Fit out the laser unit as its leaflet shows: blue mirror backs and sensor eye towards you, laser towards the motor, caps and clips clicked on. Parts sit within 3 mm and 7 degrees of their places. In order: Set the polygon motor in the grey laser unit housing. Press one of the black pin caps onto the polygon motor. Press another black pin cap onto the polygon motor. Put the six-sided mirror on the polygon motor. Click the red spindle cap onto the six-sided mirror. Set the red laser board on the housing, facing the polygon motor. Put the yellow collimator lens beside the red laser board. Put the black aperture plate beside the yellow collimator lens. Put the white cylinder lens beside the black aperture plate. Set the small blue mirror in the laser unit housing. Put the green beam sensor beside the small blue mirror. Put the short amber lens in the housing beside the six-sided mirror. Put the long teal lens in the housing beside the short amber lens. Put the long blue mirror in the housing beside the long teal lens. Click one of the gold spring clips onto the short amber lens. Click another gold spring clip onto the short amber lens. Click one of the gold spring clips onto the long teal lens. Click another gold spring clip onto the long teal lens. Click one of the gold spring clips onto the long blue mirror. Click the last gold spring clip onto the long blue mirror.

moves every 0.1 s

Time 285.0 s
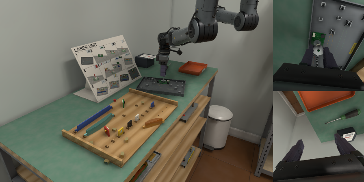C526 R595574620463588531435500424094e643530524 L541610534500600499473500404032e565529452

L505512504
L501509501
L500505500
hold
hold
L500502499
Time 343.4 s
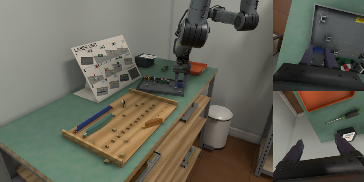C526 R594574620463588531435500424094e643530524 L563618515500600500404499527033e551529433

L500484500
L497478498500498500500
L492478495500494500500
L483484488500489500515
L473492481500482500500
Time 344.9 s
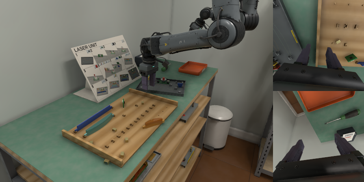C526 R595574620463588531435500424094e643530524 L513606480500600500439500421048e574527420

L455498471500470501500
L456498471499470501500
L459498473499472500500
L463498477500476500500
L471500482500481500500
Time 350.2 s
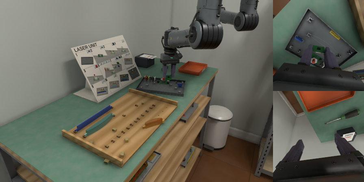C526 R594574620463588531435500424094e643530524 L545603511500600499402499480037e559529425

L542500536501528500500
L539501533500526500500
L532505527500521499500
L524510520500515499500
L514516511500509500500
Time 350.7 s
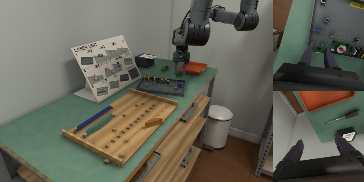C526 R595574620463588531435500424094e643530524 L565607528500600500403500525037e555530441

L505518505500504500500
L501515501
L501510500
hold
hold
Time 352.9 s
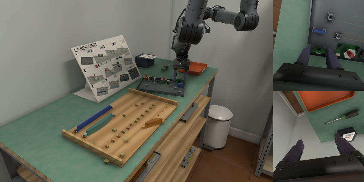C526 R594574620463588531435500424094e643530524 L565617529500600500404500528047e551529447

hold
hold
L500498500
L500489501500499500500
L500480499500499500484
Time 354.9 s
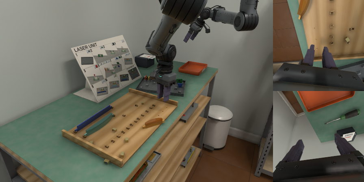C526 R594574620463588531435500424094e643530524 L529606448500600500437500578027e529500381

L474499442500513500500
L476499448500512500500
L479500455500510500500
L484502465500507500500
L489503476500505500500
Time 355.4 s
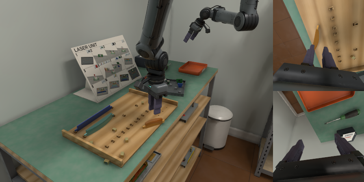C526 R594574620463588531435500424094e643530524 L518607423500600500452500588027e519480372

L494506487500503500500
L498508495
hold
hold
L500500500
hold
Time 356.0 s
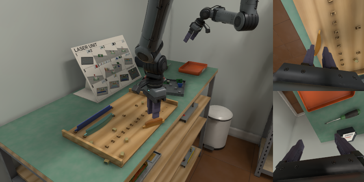C526 R594574620463588531435500424094e643530524 L517609421500600500454500589027e519480372

L500502500
L500508500
L501514500
L502516499
L501516499
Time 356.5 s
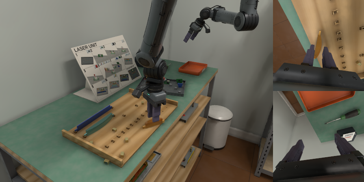C526 R594574620463588531435500424094e643530524 L517613421500600500454500589027e521484373

L499512500
L499507501
hold
hold
L500500500500500500473
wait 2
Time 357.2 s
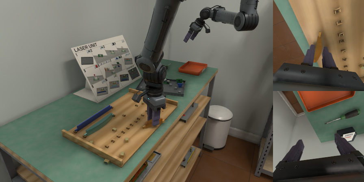C526 R594574620463588531435500424094e643530524 L517618421500600500454500589027e522487374

hold
hold
hold
hold
hold
L500490500
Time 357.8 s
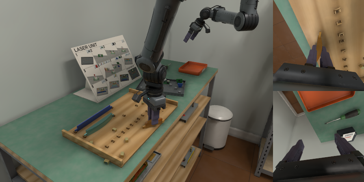C526 R594574620463588531435500424094e643530524 L517618421500600500454500589016e522487374

L501479501
L501473505500497500500
L502474511500492500500
L505482521500485500500
L506492531500479500500
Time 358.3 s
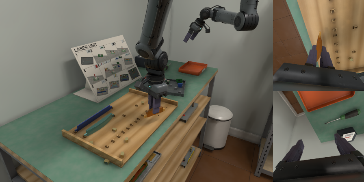C526 R594574620463588531435500424094e643530524 L518606424500600500446500584016e519480372

L509498539500475500500
L509499543500472500500
L509500543500471500500
L509501543500471500500
L509500543500471500500
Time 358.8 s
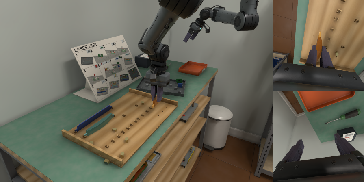C526 R594574620463588531435500424094e643530524 L522605446500600500412500548016e528498380

L509500544500471500500
L509500543500471500500
L510500543500471500500
L510500543500471500500
L509500543500471500500
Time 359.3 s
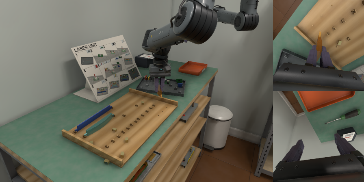C526 R594574620463588531435500424094e643530524 L528605472500600500401500489016e542518397

L509500544500470500500
L509500543500470500500
L510500543500471500500
L509499543500472501500
L509499543500471501500
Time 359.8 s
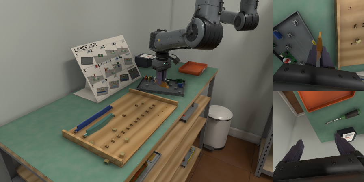C526 R595574620463588531435500424094e643530524 L533605496500600499422500437016e555527417

L509499543501471500500
L509500542501472500500
L508501540500473501500
L506505533500478501500
L505510526501483500500
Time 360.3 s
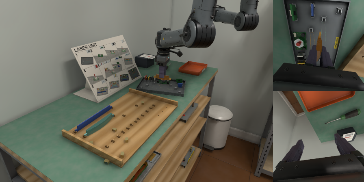C526 R595574620463588531435500424094e643530524 L537606518500600499463499407016e555530434

L503515515501489500500
L502518507500495500500
L501516501
L500510501
hold
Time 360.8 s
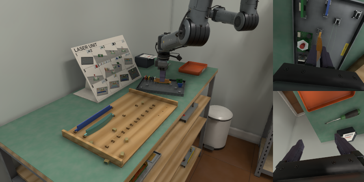C526 R594574620463588531435500424094e643530524 L538614523500600500473500404016e553530439

L500501500
hold
hold
L500501500
L501503500
L501505500
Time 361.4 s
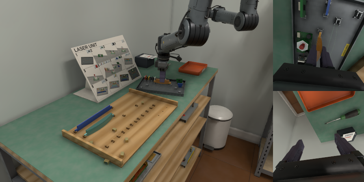C526 R594574620463588531435500424094e643530524 L538615523500600500473500404016e552530440

L500506500
L500506500
L500506500
L500505500500501500500
L500504500
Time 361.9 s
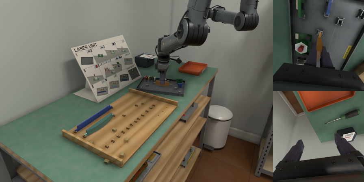C526 R594574620463588531435500424094e643530524 L538618523500600500472500404016e552530441

hold
hold
L500500500
hold
hold
hold
L500500500500500500510
L500500500500500500506
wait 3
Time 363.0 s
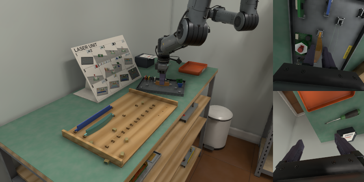C526 R594574620463588531435500424094e643530524 L538618523500600500472500404022e551530441

hold
hold
L500492500
L500483499
L498478496500499500500
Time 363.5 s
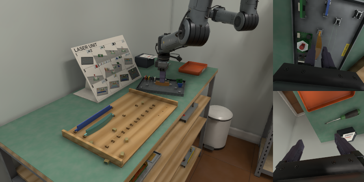C526 R594574620463588531435500424094e643530524 L538613522500600500472500404022e553530439

L494477492500497500507
L486484481500493500500
L477493469500488500500
L470499458499485500500
L466500453499483500500
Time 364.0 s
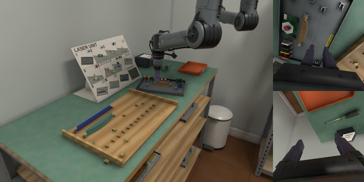C526 R594574620463588531435500424094e643530524 L527608507500600500492500400029e559530428

L464499451500482500500
L463499450500481500500
L464499451500481500500
L464499451500482501500e512498494
L463499451499482501500
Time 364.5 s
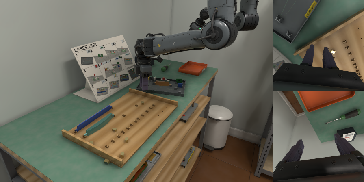C526 R595574620463588531435500424094e643530524 L507607479500600501527500404029e570528421

L462499450499481500500
L464500451500481500500
L464500451500482500500
L463499451499482500500
L463498451499481501500
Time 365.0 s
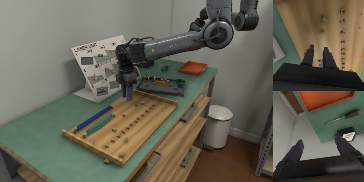C526 R594574620463588531435500424094e643530524 L487607452501600500559500419029e570529428

L463498451500481501500
L464499452500482500500
L467499457499484500500
L472499463499487500500
L479501472500490500500e478498493
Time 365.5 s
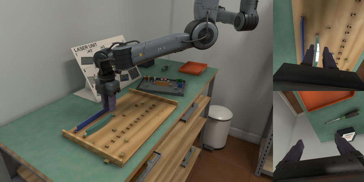C526 R594574620463588531435500424094e643530524 L471606429501600500579500439029e557530431

L484503480500492500500
L491505488499495500500
L497507495
L500506499
L499502500500500501500
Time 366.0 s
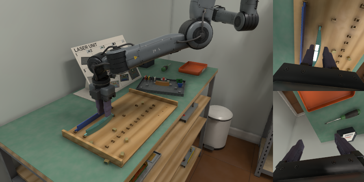C526 R595574620463588531435500424094e643530524 L466609423501600500584499445029e551529428

hold
hold
L495505493
L490510486
L491514487
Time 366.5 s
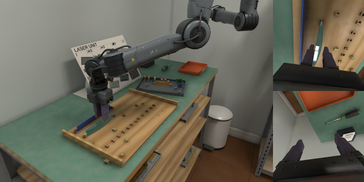C526 R594574620463588531435500424094e643530524 L463612420500600500584500446029e548528426

L495517493
L499515497
L499510499
hold
L500501500
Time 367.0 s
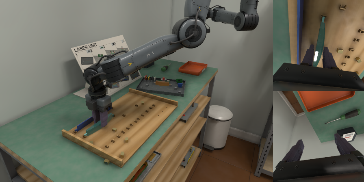C526 R594574620463588531435500424094e643530524 L463618419500600500584500445029e544527424

hold
L501500500500500500471
hold
hold
hold
hold
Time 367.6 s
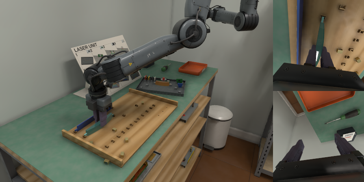C526 R594574620463588531435500424094e643530524 L463618419500600500584500445018e545527424

hold
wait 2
L500490500
L500479501
L504473505500502500500
L509474511500505500500
